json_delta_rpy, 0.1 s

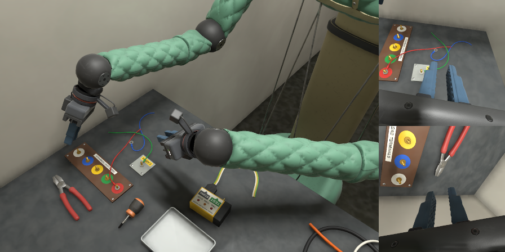R 974 -215 932, 55 1 -84, 59 71 40, 22. L 768 -52 939, 9 -84 -54, -100 -7 -5, 17. Camera 1057 433 1585, -42 -54 -73, -79 61 0

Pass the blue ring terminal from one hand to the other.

{"right": {"position": {"x": 0.0, "y": 0.1, "z": 0.0}}, "left": {"position": {"x": 6.8, "y": -16.1, "z": -15.7}, "rotation": {"roll": 1.2, "pitch": 0.4, "yaw": -0.8}}}
